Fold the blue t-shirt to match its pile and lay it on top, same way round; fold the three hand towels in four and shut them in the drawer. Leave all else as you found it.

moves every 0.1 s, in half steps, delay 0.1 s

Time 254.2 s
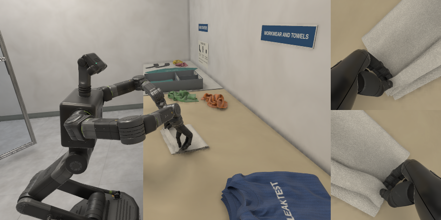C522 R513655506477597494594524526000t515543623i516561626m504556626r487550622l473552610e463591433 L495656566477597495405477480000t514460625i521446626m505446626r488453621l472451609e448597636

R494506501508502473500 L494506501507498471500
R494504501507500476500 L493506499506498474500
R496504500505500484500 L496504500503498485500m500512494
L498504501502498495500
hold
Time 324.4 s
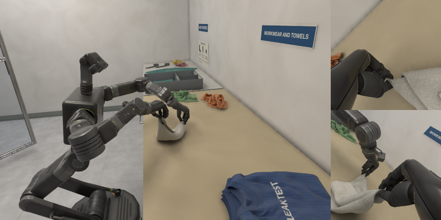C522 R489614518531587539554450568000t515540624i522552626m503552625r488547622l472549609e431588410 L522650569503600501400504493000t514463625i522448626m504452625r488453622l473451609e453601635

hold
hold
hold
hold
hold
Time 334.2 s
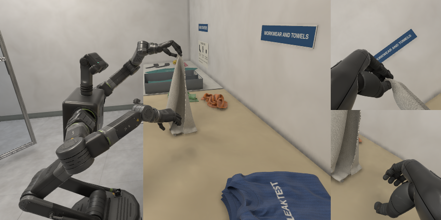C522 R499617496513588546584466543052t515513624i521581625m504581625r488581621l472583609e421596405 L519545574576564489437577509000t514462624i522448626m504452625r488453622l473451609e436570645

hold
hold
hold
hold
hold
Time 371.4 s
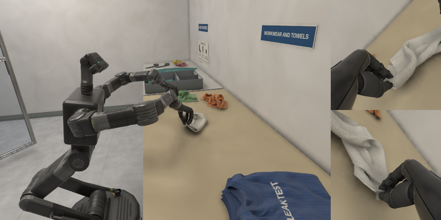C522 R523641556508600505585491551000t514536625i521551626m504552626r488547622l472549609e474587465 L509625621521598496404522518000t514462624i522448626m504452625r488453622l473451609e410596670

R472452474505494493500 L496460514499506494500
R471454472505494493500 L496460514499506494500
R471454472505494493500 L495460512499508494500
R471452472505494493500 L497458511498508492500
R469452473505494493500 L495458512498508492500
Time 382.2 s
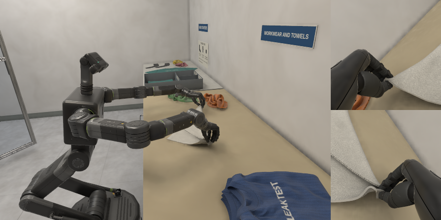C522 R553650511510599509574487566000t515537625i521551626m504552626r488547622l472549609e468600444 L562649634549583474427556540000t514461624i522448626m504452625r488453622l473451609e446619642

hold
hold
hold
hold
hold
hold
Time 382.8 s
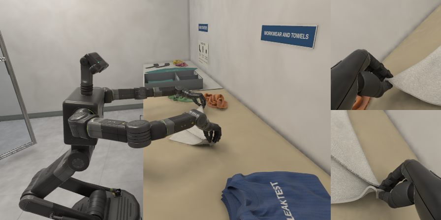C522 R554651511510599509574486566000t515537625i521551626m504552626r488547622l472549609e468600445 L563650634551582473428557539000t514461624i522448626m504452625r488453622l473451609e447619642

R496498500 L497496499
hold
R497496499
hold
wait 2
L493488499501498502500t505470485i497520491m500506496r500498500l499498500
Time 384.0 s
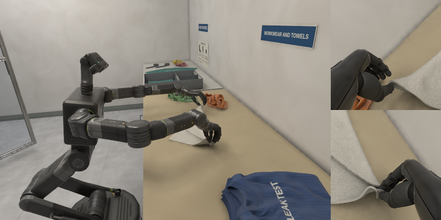C522 R554650511510599509574486566000t515537625i521551626m504552626r488547622l472549609e468600445 L560645634549584477424554536030t515476625i521431626m504430626r487427623l471429610e443616648

L488476500502496504500t500503500m500497500l501496500
L488476500502496504500i500499500
L486476499502496504500r500499500l501499500
L485476494503494505500t500499500
L472480474502492508500
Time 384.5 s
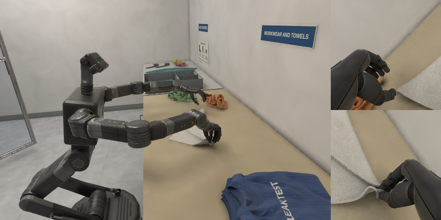C522 R554651511510599509574486566000t515537625i521551626m504552626r488547622l472549609e468600445 L558640634546586481421550534037t515479624i521427625m504427626r487427622l472425609e439610652

L460482447502490512500
L447484433502490512500
L446484431502490512500e478412510
L447486433501490515500
L449486432501488515500e494412485
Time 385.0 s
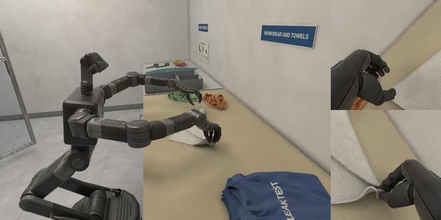C522 R554650511510599509574486566000t515537625i521551626m504552626r488547622l472549609e468600445 L546636619539591486413541528037t515479624i521427625m504427626r487427622l473425609e433590656

L447490433501488515500e493438488
L448488435501488515500e496458489
L448486435503488514500
L450486434502488512500
L450486434502490512500
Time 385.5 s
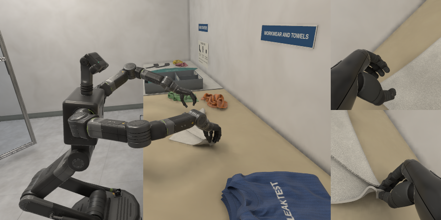C522 R554651511510599509574486566000t515537625i521551626m504552626r488547622l472549609e468600445 L533634603529595492407530519037t515479624i521427625m504427626r487427622l473425609e431578654

L450486434501490515500
L448486435501490515500
L447486433503488514500e514464467
L450486434503488514500e516460462
L450486434503490514500
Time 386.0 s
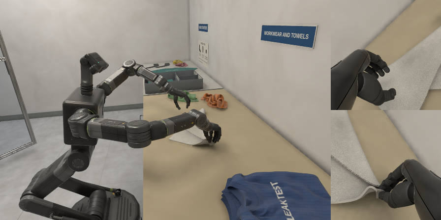C522 R554651511510599509574486566000t515537625i521551626m504552626r488547622l472549609e469600445 L520631586517598496402518510037t515479624i521427625m504427626r487427622l473425609e434570647

L450486434502490512500
L448488435503490514500
L448486435503490514500
L449486437501490515500e517466447
L451486436502488512500
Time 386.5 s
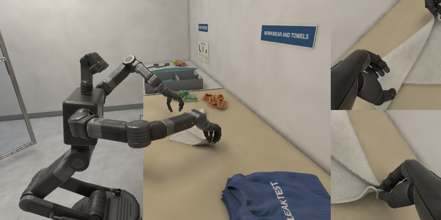C522 R554651511510599509574486566000t515537625i521551626m504552626r488547622l472549609e468600445 L507628570506600499400506502037t515479624i521427625m504427626r487427622l473425609e438562636

L453488439502490512500
L467492461502494508500
hold
hold
hold
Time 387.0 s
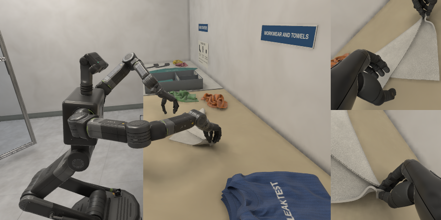C522 R554651511510599509574486566000t515537625i521551626m504552626r488547622l472549609e469600445 L501627561500600501400500497037t515479624i521427625m504427626r487427622l473425609e440558629

hold
hold
L499498503
hold
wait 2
L499516485500496500500
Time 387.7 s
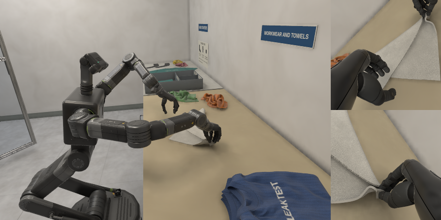C522 R554651511510599509574486566000t515537625i521551626m504552626r488547622l472549609e468600445 L501627562500600500400500497037t515479624i521427625m504427626r487427622l473425609e440558629

L500534466499492498500
L501546456499492498500
L503544455501492497500e534514445
L502544458501492497500e531512444
L502544458501490497500e532520446
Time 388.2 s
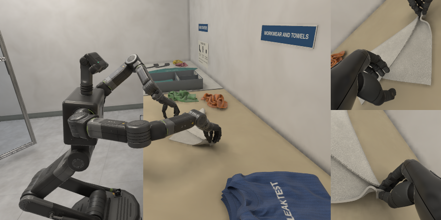C522 R554651511510599509574486566000t515537625i521551626m504552626r488547622l472549609e469600445 L502636553501600501400501491037t515479624i521427625m504427626r487427622l473425609e447561618

L500544459499490498500e538540457
L500546459499492498500e538548461
L502544458500492496500
L502542462501492497500
L500538475
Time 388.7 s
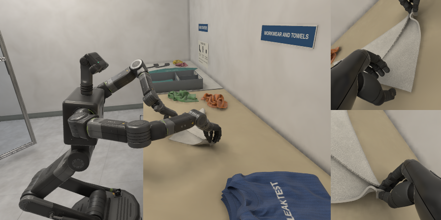C522 R554651511510599509574486566000t515537625i521551626m504552626r488547622l472549609e468600445 L503648542503600501402503483037t515479624i521427625m504427626r487427622l473425609e455570606

L498530492499498498500
L496526502
L496526502e510528501
L498526501e513534502
L498524501e513536502
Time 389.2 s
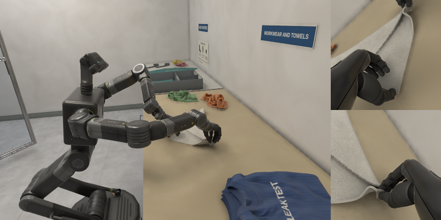C522 R554650511510599509574486566000t515537625i521551626m504552626r488547622l472549609e468600445 L503657539504600501402504481037t515479624i521427625m504427626r487427622l473425609e458576604

L498514501
hold
hold
Lt501500500
Lm500500499
L499506503t501495500i500504500m500506499r500505500l500504500
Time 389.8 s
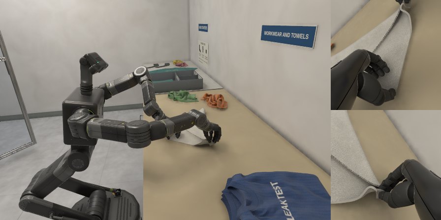C522 R554651511510599509574486566000t515537625i521551626m504552626r488547622l472549609e469600445 L503658539504600501402504481037t514479624i521427625m504427625r487427622l473425609e459578605

L502506504t501496500m500505500
L505506504i500504500r500505500l500504500
L506506506t501496500i500504500m500504500r500506500l500505500
L506506506i500504500m500505500l500505500
L507506505t500496500i500504500r500506500l500505500
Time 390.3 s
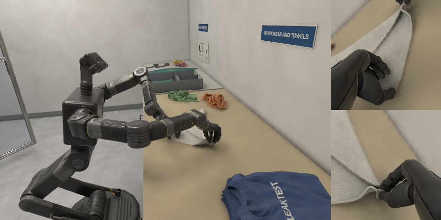C522 R554651511510599509574486566000t515537625i521551626m504552626r488547622l472549609e469600445 L505658539503600501402503481027t515476624i521434625m504435625r487435622l472432609e459579605

L507506505t500495500i500504500m500504500r500506500l500505500
L506506506i500504500m500504500r500506500l500506500
L506506506t501495500i500504500m500504500r500506500l500506500
L506506506t500495500i500504500m500504500r500506500l500506500
L507506505t500494500i500504500m500504500r500506500l500506500
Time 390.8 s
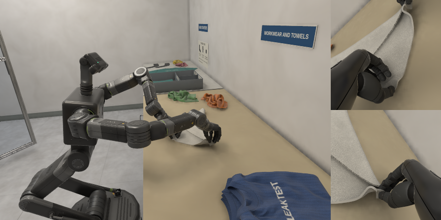C522 R554651511510599509574486566000t515537625i521551626m504552626r488547622l472549609e469600445 L507658540503600500402503481016t515472624i521441625m504442625r487444622l472441610e459579605

L507506505t500494500i500503501m500504501r500506500l500506500
L506506506t501494500i500503501m500504501r500506500l500506500
L505506504t501494500i500504500m500504500r500505499l501506500
L505506504t501494500i500505500m500505500
Lt500493500i500505500m500505500
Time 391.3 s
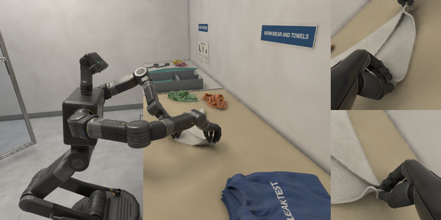C522 R554650511510599509574486566000t515537625i521551626m504552626r488547622l472549609e469600445 L508658540504600501402504481002t514465625i521447626m504449625r487453621l473450610e459580605

Lt501493499i500505499m500505500
Lt501490497i500504498m500502499
Lt503477491i499511495m501507496
Lt504466484i498516493m501510495
Lt505467483i498517492m501510495
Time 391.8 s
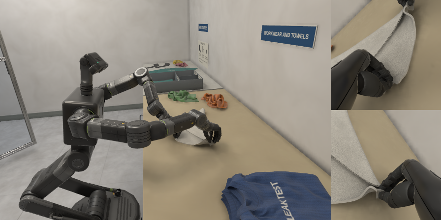C522 R554651511510599509574486566000t515537625i521551626m504552626r488547622l472549609e469600445 L509658540504600501402504481000t514457623i521452625m504453625r487453621l473451610e459580605

hold
Lt506473485i497518491
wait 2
L496492505
L496478505
L497468504
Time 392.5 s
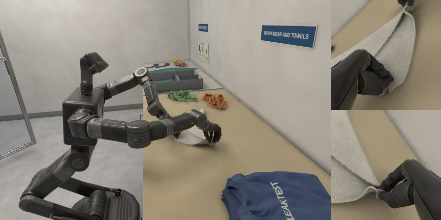C522 R554651511510599509574486566000t515537625i521551626m504552626r488547622l472549609e469600445 L509658540504600501402504481000t513453622i522452625m503454624r487453621l473451610e459579606

L498464501t506473485
L497464499
L498466501e493478499
L499478503t503499500i499502499m502498500r500496500l500496500e495486498
hold
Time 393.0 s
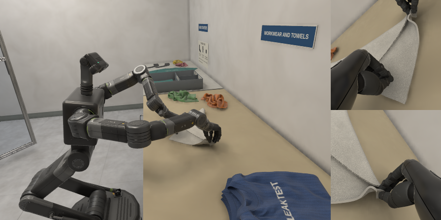C522 R554650511510599509574486566000t515537625i521551626m504552626r488547622l472549609e468600445 L509650541504600501402504481000t513452622i522452625m502453624r487453621l473451610e457574606

L498498501t503494498i499505498m501500499
Lt503485493i499511495m500503498
Lt502488494i499510496m500502498
Lt501497498i499504498m500500499
Lt500504501i499501500m500499501
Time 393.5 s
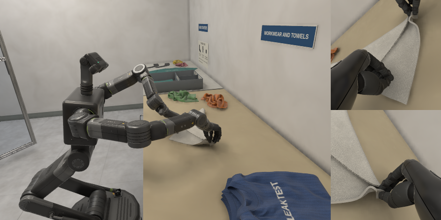C522 R554651511510599509574486566000t515537625i521551626m504552626r488547622l472549609e468600445 L509649540504600501402504481000t514452622i523450625m503451624r487449621l473447610e457575606

L496498502t500505500i499499500m499497501r500499501l499499500
L494500501t500513502i501492502m498490502r500491501l499493501
L491500500t500524502i500480501m499477503r500480501l498481501
L490500499t501526501i501475501m499475501r500476500l500481500
L490500499i500481499m501484499r500484499l501484499
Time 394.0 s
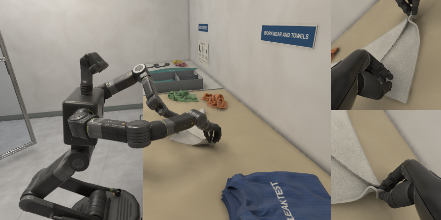C522 R554651511510599509574486566000t515537625i521551626m504552626r488547622l472549609e468600445 L508650540504600501402504481020t514471624i523437628m502435627r487435622l471434611e457575606

L491502500i499490498m502493498r500492499
L489502501501500497500t500502500l501495499
L489502501
L490500499t501499501
L491500500
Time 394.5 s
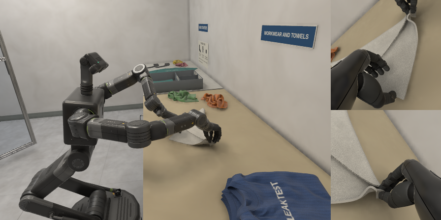C522 R554651511510599509574486566000t515537625i521551626m504552626r488547622l472549609e468600445 L506651540505600501402505481046t514484624i522423626m504423625r487423621l473422609e457574606

L491504500i499501500
L494514501
L498524501
L498528501
L498528501
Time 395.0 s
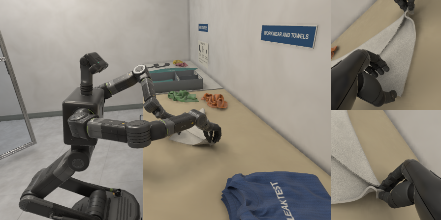C522 R554651511510599509574486566000t515537625i521551626m504552626r488547622l472549609e468600445 L505654540505600501402505481044t515483624i521424626m504423625r487423621l473421609e458577605

L498526501
L496522502e505512493
Le502502495
L497510504
Lt501500500
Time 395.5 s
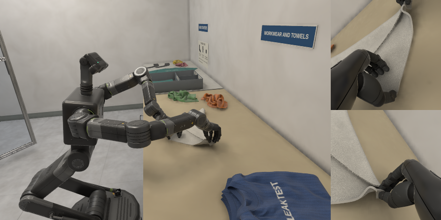C522 R554650511510599509574486566000t515537625i521551626m504552626r488547622l472549609e469600445 L505658539505600501402505481044t515482624i521424626m504423625r487423621l473421609e459578605

hold
Lt501499500i500502500m500502500r500502500l500502500
L495510503t501495500i500506500m500505500r500505500l500505500
L492510502l500505500
L489510501i500506500m500505500r500505500l500505500
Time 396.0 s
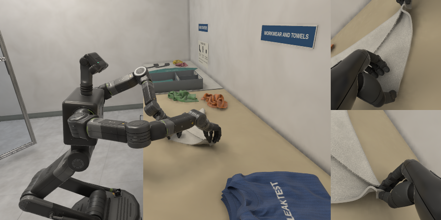C522 R554651511510599509574486566000t515537625i521551626m504552626r488547622l472549609e469600445 L504658539504600501402504481039t515482624i521428626m504427625r487427621l473426609e459579605

L489508501i500506500m500505500r500505500l500505500
L489508501t500497501i500506500m500505500r500505500l500505500
L489508501t500497501i500507500m500505500r500505500l500505500
L487508501t500497501i500508500m500505500r500505500l500505500
L487510501t500496500i500508499m500506500r500505500l500505500
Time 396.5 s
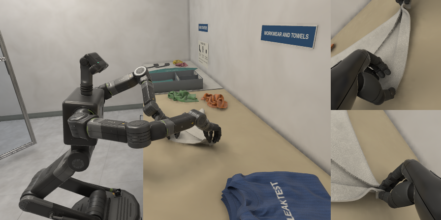C522 R554651511510599509574486566000t515537625i521551626m504552626r488547622l472549609e469600445 L503658539505600501402505481026t515475624i521436626m504433626r487434622l472433609e459578605

L487510501t500496500i500508499m500506500r500505500l500505500
L487510501t500496500i500508499m500506499r500505500l500505500
L488508502i500507499m500506499r500505500l500505500
L488508502t501497500i500508499m500506499r500505500l500505500
L489508501t500497501i499503499m500505500r500505500l500505500
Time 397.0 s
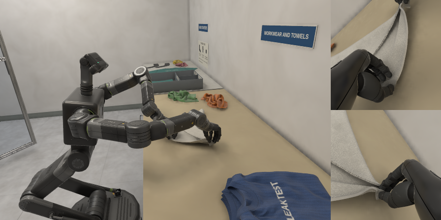C522 R554651511510599509574486566000t515537625i521551626m504552626r488547622l472549609e469600445 L501658539505600501402505481013t515469624i522441627m504441625r487442622l472441609e459578605

Lt500497500m500505500r500505500l500505500
Lt500496500m500505500r500505500l500505500
Lt501495500i500503499m500506500r500505500l500505500
Lm500506499r501506500l500505500
Lt500495500m501502499
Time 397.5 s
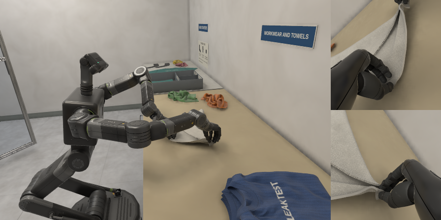C522 R554651511510599509574486566000t515537625i521551626m504552626r488547622l472549609e469600445 L501658539506600501402506481005t515464624i521441626m503446626r487450622l472449609e459578604

Lt500495500
Lt500495500
Lt500494500
Lt500494500
Lt500494499i500505499r500498500l501498500
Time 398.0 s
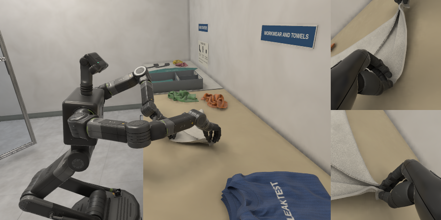C522 R554650511510599509574486566000t515537625i521551626m504552626r488547622l472549609e469600445 L501658539505600501402506481001t515459625i521441626m504445626r488453622l472451609e459578604

Lt502482493i499513496m500507497r500499500
Lt504470485i498519492m500511495l500499500
Lt505466481i498520491m500513494
Lt504472483
hold
